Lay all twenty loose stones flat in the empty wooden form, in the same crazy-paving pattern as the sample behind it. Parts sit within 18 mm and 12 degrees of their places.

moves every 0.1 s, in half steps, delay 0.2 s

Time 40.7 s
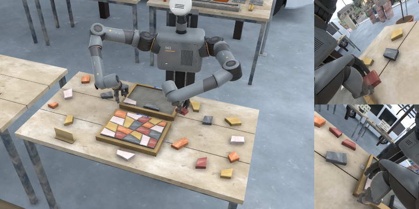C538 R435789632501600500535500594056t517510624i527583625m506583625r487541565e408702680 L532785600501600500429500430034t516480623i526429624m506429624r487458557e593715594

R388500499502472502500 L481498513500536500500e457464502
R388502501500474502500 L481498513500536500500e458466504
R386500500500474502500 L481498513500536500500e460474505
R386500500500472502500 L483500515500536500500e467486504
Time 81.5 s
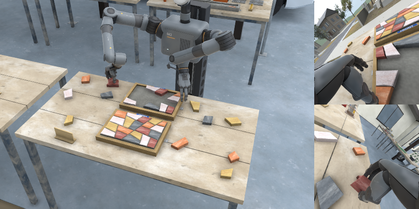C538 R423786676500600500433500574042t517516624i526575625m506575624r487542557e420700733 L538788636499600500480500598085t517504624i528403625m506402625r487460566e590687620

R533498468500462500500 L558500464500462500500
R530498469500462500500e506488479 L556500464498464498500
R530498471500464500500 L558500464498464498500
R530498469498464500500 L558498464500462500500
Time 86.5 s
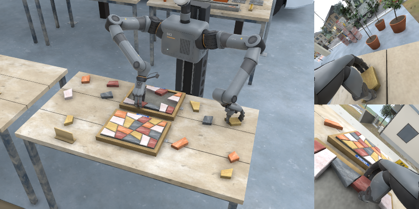C538 R472795625500600500465500406042t517516624i526575625m506575624r487542557e429701706 L609800590500600500403500474062t517492624i527413625m506413624r487460564e632700635

Lm500509499r500500497
hold
Rt501513498i500494499m500493498r500501499 Lr500499498
Rt500504500i500498500m500498500r500500499
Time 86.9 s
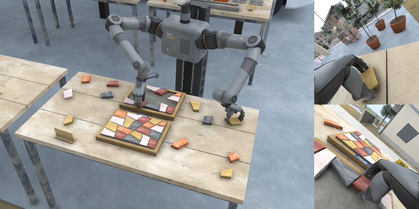C538 R472795625500600500465500406042t517516624i526575625m506575624r486542557e429701706 L609800590500600500403500474062t517492624i527414625m506413624r487460559e632700635

R500496500t500499500i500501500m500501500r500499500 L498496502
R500494500t500499500i500501500m500501500r500499501 L487482506500494500500r500499498
R500488502t500499500i500502500m500502500 L471466511500486500500
R495476505500506500500t500498500i500502500m500502500 L450454519500478500500
R488468508500514500500t500495500i501506500m500506500r500500501 L432446525500470498500
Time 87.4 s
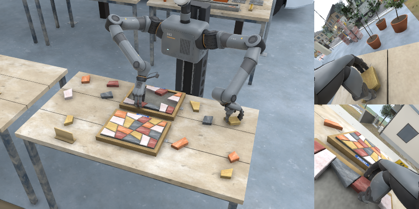C538 R472794625500600500465500406046t517514624i526576625m506576625r487542557e429700706 L606797591499600500405499469062t517492624i527414625m506413624r487458557e632700635

R482476511500522500500t500493500i501509500m500509500r500499505 L421448528500466500500
R475490513500530500500r500499505 L421458529500464500500
R470496517500534500500r500499506 L421476529500462500500
R470498517500536500500t500499500m500502500r500500505 L419492529500462500500
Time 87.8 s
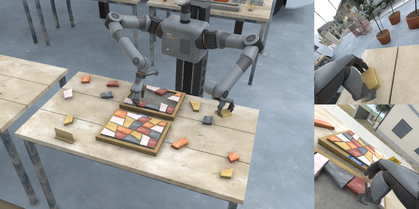C538 R468789627500600500450500413061t517508624i527585625m506585625r487541561e428698708 L590786597500600500415500447062t517492624i527414625m506413624r487458557e628698631

R470500519502536500500 L419500529500462500500
R470500519502536500500r500500502 L417500529500462500500
R468500518500536500500 L419498529500464502500
R468500516500536500500 L419498529500464502500e459504478
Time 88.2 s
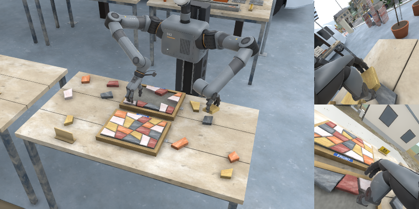C538 R461789631500600500428500430063t517507624i527586625m506587625r487541566e428698709 L572785604501600500434500425062t517492624i527414625m506413624r487458557e619700624

R470500519500538500500 L419500531500462502500e461502480
R470500519502536500500 L419500529500462502500e465504483
R470500517502536500500 L419500529500462502500e466504485
R470500517500536500500 L419500529500462502500
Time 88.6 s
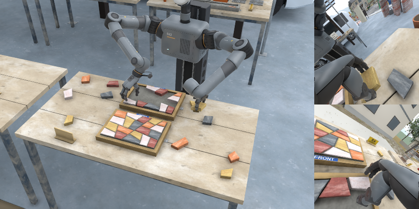C538 R454789635500600500412500453063t517507624i527586625m506587625r487540567e428698709 L554785610501600500458500409062t517492624i527414625m506413624r487458557e610700620

R470500517500536502500 L419498529500462502500
R468500518500536500500 L419498529500462502500
R470500519500536500500 L419500529500462502500
R468500518502538500500 L419500529500462502500
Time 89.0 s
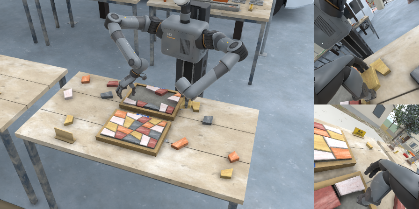C538 R447789638500600500402500479063t517507624i527586625m506587625r487540567e427699709 L536785617501600500485500401062t517492624i527414625m506413624r487458557e603702617

R470500517502536500500 L421500529498464502500
R470500517500536500500 L421500529498464502500
R470500517500536500500 L419498531500462502500e467502494
R470498519500536500500 L419498529500462502500e464498495
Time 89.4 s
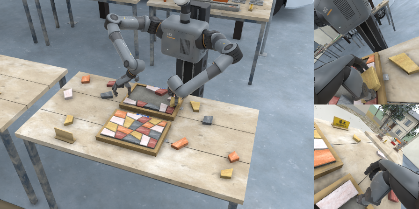C538 R441789642500600500400500507063t517507624i527586625m506587625r487540567e427701710 L519785623501600500513500401062t517492624i527414625m506413624r487458557e595704615

R470500519500536500500 L419500529500462502500e462498497
R468500518500536500500 L417500529498462502500
R468500516502536500500 L417500529498462502500
R470498517500536500500 L417498529497462504500
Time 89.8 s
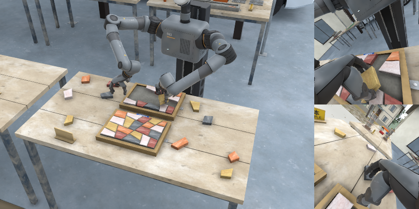C538 R434789646500600500406500534063t517507624i527586625m506587625r487540567e426702711 L501785630501600500541500409062t517492624i527414625m506413624r487458557e586704614

R470500517500536500500 L419498527499462504500
R468500518500536500500 L419498527500462502500
R470500519500536500500 L419500529498462502500
R470498519500538500500 L417498529498462502500
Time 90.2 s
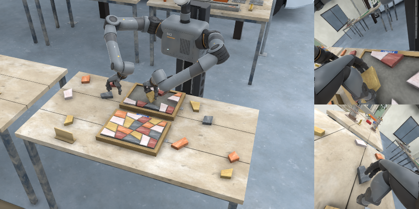C538 R427789650500600500419500559063t517507624i527586625m506587625r487540567e425704712 L483785636501600501565500424062t517492624i527414625m506413624r487458557e576703614

R470500519500538500500 L419498527498462502500
R470502519500536500500e497506504 L424498526497464504500
R470508517500534500500e498508502 L437502522497470504500
R471514515500534500500e498512500 L452506515498478502500
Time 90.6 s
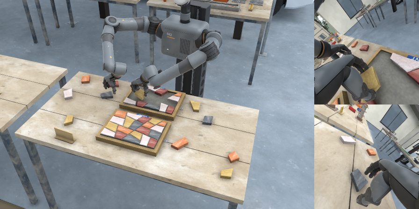C538 R420789654500600500439500579063t517507624i527586625m506587625r487540567e424706713 L466785643501600501583500445062t517492624i527414625m506413624r487458557e563700618

R477520514500528500500 L470504508500486502500
R484520511500520500500 L485502503500492502500
R491512506500514500500 L494500501
R495506503
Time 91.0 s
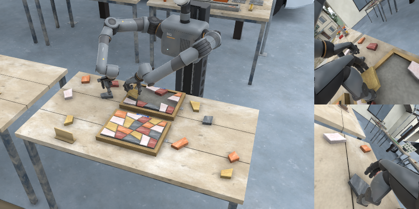C538 R415792656500600500456500590063t517507624i527586625m506587625r487540567e424708713 L459786645500600501589500455062t517492624i527414625m506413624r487458557e557698621

R498502502500502500500
hold
hold
hold
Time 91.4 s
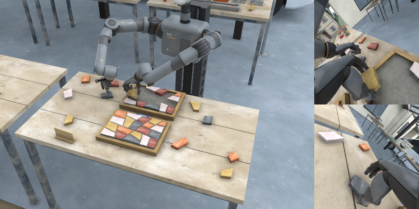C538 R414794657500600500460500592063t517507624i527586625m506587625r487540567e423710713 L458786645500600500589500455062t517492624i527414625m506413624r487458557e556698621

hold
R502512500t500504500i500495500m500495500 L502504502
R502524500 L503510505
R500526500t500504500i500495500m500495500 L503516505500498500500
R500522500t500504500i500495500m500495500 L502516502
R502514500t500504500i500495500m500495500 L502510498
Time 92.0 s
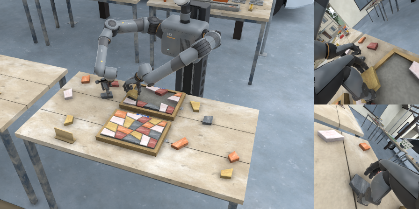C538 R414797657500600500460500592056t517510624i527582625m506582625r487540567e424712712 L459788646500600500589500455062t517492624i527414625m506413624r487458557e556699621

R502506500500502500500t500504500i500495500m500495500 L503504494
R500502500t500504500i500499500m500495500 L503502494
R500502500t500504500i500501500m500495500 L500502498
Rt500502500i500498500m500499500 L500506500
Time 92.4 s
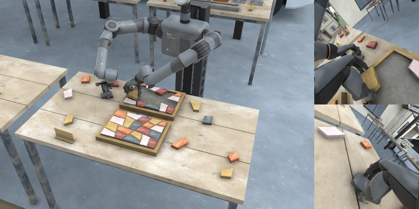C538 R414800657500600500461500592046t517514624i526577625m506577625r487540567e424713711 L459790645500600500590500456062t517492624i527414625m506413624r487458557e556700620

Rt500508499i500495499m500497499r500500498 L500510502
Rt501514498i499492499m500494498r500500497 L498512500500496500500
Rt501516498i499492499m500493498r500500497 L496510497500492500500
Rt501517498i499491499m500491498r500500497 L496506499500492500500
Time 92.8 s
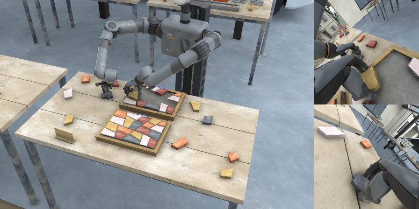C538 R414800657500600500461500592044t517515624i526575625m506575625r487540565e424713711 L459792645500600500590500456062t517492624i527414625m506413624r487458557e555702620

Rr500500497 L496500499500492500500
Rt501516497r500500497 L494500499500490500500
Rr500500497 L494500499498492500500
L498500500498494500500
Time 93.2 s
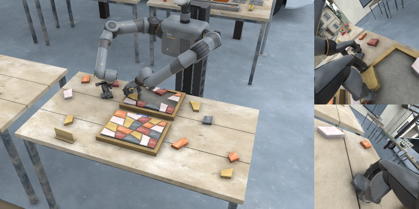C538 R414800657500600500461500592042t516516624i526575625m506575625r487540561e424713711 L458793645500600500593500462062t517492624i527414625m506413624r487458557e554701621

Rr500501497
hold
hold
Rt502517498r500501499 Lt501492500i500504500m500504500r500499500
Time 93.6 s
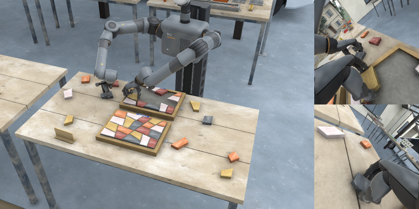C538 R414800657500600500461500592042t516516624i526574625m506575625r487541559e424713711 L457794645500600500594500466062t517492624i527414625m506413624r487458557e553699622

L500496500t500499500i500501500m500501500r500499500
L500494500t500501500i500499500m500499500r500501500
L500488500t500501500i500498500m500498500r500501500
L500476500t500501500i500497500m500498500
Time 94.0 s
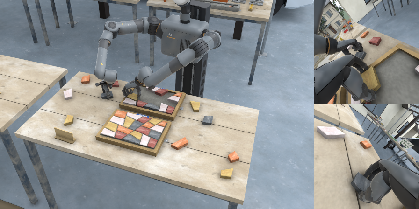C538 R414800657500600500461500592042t516516624i526574625m506575625r487542557e424713711 L457794645500600500594500466064t517494624i527413625m506413625r486457556e553699622

L502470498t500505500i500495500m500496500r500500502
L516476493500506500500t500507500i501494500m500494500r500501505
R504498501500498500500 L535490486502512500500r500501505
R519484498500494500500 L560498475502520500500i500498500r500501506
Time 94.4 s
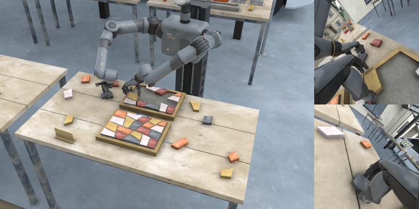C538 R414800657500600500461500592042t516516624i526574625m506575625r487542557e424713711 L459788644500600499593500464073t517498624i528408625m506408625r487459559e555696622

R538466493500490500500 L578500464500526500500r500500505
R563450488500486500500 L589500460500530500500r500500504
R586444488500480500500 L596500457502532498500
R598448486502476500500 L598500458502532498500
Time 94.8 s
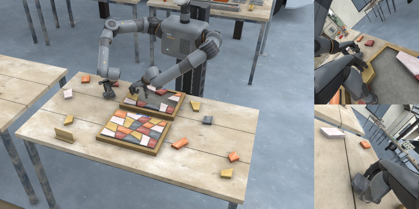C538 R422794656500600500455500589042t516516624i526574625m506575625r487542557e424710712 L474788637499600499585500448079t516501624i528406625m506406625r487460565e571700616

R601460485502474500500 L596500457500532500500
R603478483500474500500 L596502457500532498500
R603492483500474500500e532482451 L596500457500532498500
R603498485500474500500e542478443 L594500457500532498500
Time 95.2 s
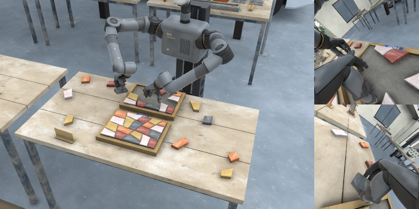C538 R444786652500600500438500579042t516516624i526574625m506575625r487542557e428705706 L495788628499600500570500429079t516501624i528406625m506406625r487460566e589704614

R603498485500474498500e541486447 L596500457500532498500
R603498485500476498500e543496447 L596500457500532498500
R603498485500476500500e554490443 L596500457500532498500
R599498485500474500500e562482445 L596500457500532498500
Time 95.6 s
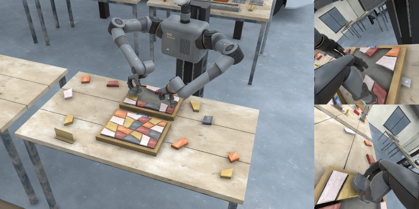C538 R466785649500600500424500565042t516516624i526574625m506575625r487542557e437702694 L516788618499600499551500414079t516501624i528406625m506406625r487460566e602705616

R594500486500474498500e561488451 L598500456500534498500
R580502489500480498500 L596500456500534498500
R561504491500486500500 L594500457500532498500
R536506495500492500500t503517497r500501500 L594500457500532498500
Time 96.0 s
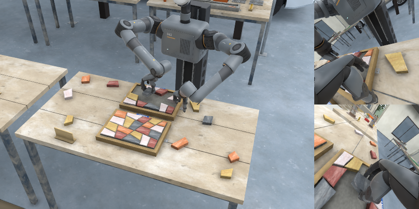C538 R485786646500600500414500552042t516516624i526574625m506575625r487542557e447700685 L534788610499600500531500405079t516501624i528406625m506406625r487460566e609704618

R517504497498496498500 L592502457501532496500
R508500500 L592508457501532496500e513498507
R502498500500498500500 L589516460500530498500e511498506
L576520466500526498500
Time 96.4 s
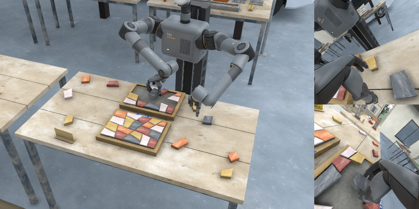C538 R492787645500600500412500547042t518516624i526575625m506575625r486543557e453701680 L555788601499600500507500400079t517501624i528406625m506406625r487460566e615705621

L556520474500520498500
L534514484498512498500
L518508491
L507502497500502500500
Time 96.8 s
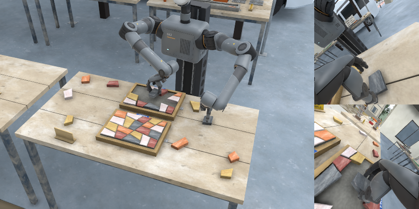C538 R492787645500600500411500546042t518516624i526575625m506575625r486543557e453701680 L570793594500600500489500401079t517501624i528406625m506406625r487460566e617705622

hold
L500500500
Rt500517497
hold
L500498500
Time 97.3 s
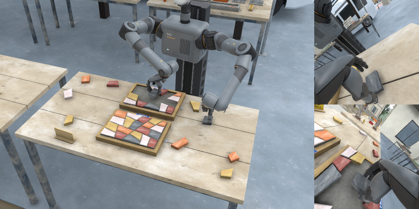C538 R492787645500600500411500546042t518516624i526575625m506575625r486543557e453701680 L571793593500600500488500401079t517501624i528406625m506406625r487460566e618706622

hold
hold
R498504502 L500514500t500498500i500502500m500503500
R496510501 L500526500t500496500i500504500m500505500
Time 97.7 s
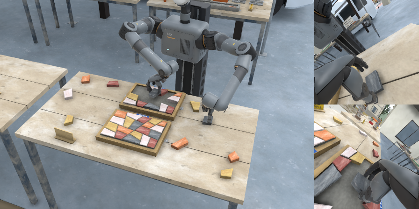C538 R492787645500600500411500546042t516516624i526575625m506575625r486543557e453701680 L571793593500600500488500401079t517501624i528406625m506406625r487460566e617706622

R498514502 L500528502t500496500i500504500m500505500
R500514500 L500522502t500496500i500504500m500505500
R500518500 L500514500498500500500t500496500i500504500m500505500
R500522502 L500508500t500496500i500504500m500505500
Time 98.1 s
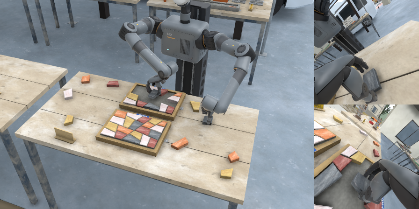C538 R492789645500600500411500546042t516516624i526575625m506575625r486543557e453702680 L571798593500600500488500401071t517497624i528410625m506411625r487460566e616707621

R500520502 Lt500496500i500504500m500505500
R500514502 L500502500t500496500i500504500m500499500
R502510502 Lt500496500i500505500m500499500
R502506502 Lt500496500
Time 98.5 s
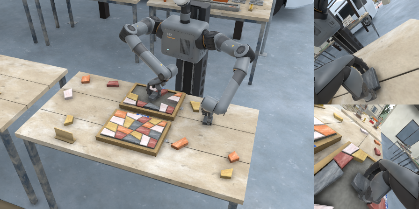C538 R491794645500600500411500546042t516516624i526575625m506575625r486543557e454705679 L571799593500600500489500401061t517493624i527415625m506415625r487460566e616708621

Lt500497500i500501500m500503500
L500500502t501491500i500504500m500506499r500500498
Rt503516497 Lt501485499i500507500m500508499r500500497
Lt501485499m500507499
Lt501484499i499509500m500508499r500500497
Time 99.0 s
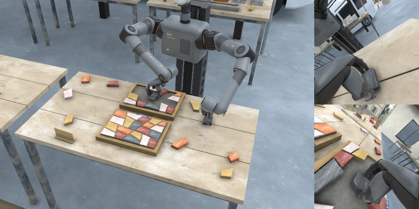C538 R492795646500600500411500546042t516516624i526575625m506575625r486543557e454706679 L571800593500600500488500401058t517490624i527416625m506416625r487460565e616708621

Li499509499r500500497
R500500500t501513498i500494499m500494498 L498496502m500508499
Rt500504500i500498500m500498500 L491484504500494500500r500500497
R500498500t500499500i500501500m500501500 L484466511500486500500
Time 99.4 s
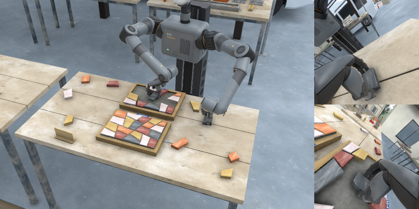C538 R492795646500600500411500546042t518516624i526575625m506575625r486543557e454706679 L571800593500600500489500401056t516490624i527417625m506417625r487460561e616708621

R500494500t500499500i500501500m500501500 L472452519500478500500
R500490502t500499500i500502500m500502500 L458444527500472500500r500499498
R500478502t500498500i500502500m500502500 L453450530500466500500
R497468504t500495500i501506500m500506500r500499501 L451458531500464500500
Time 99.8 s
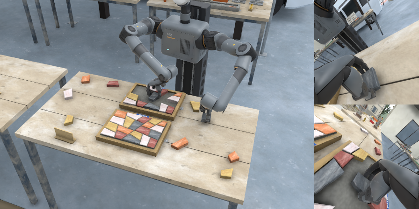C538 R492794645500600500411500546046t517514624i526576625m506576625r486543557e454706679 L567794596500600500498500400056t516490624i527417625m506417625r487460559e618706622

R486474509500506500500t500491500i501511500m500511500r500499505 L451476531500464500500r500499499e512486511
R472488519500514500500t500494500r500499505 L451492531500464502500e509490508
R449496531500522500500r500499505 L451498531500464502500e505494505
R433500542500528500500r500499505 L451498531500464500500
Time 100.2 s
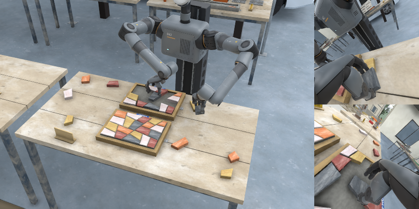C538 R491789646500600500412500548057t517509624i527583625m506583625r487542558e452703681 L557785602501600499524499403056t516490624i527417625m506417625r487458557e621703625

R423500548500532500500r500499504 L451498531500464500500
R421500552500536500500r500499503 L451498531500464502500
R419500551500536500500 L453498532500464502500
R421500550502536500500 L453498530500464502500
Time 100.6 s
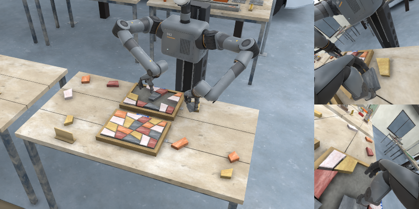C538 R475789656500600500426500567065t517506624i527588625m506588625r487541565e437701694 L545785610501600500553499415056t516490624i527417625m506417625r487458557e623702626

R419500551502536500500 L452498529500462502500
R419500551500536500500 L451498531500464500500
R417500551500536500500e467492575 L451498533500464500500
R419500551502534500500 L451498531500464502500
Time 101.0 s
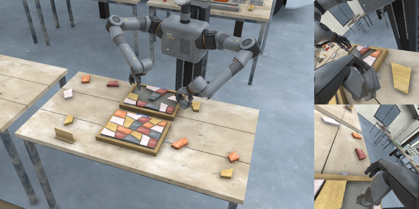C538 R457789667500600500447500585065t517506624i527588625m506588625r487540566e427701710 L534785616500600500575500433056t516490624i527417625m506417625r487458557e623701627

R421498550502534500500 L453498530500464502500
R421502550500536500500 L458498528498466500500
R419510549500536500500 L462502525500472500500
R423516548500534500500 L470504519500480502500r500499500
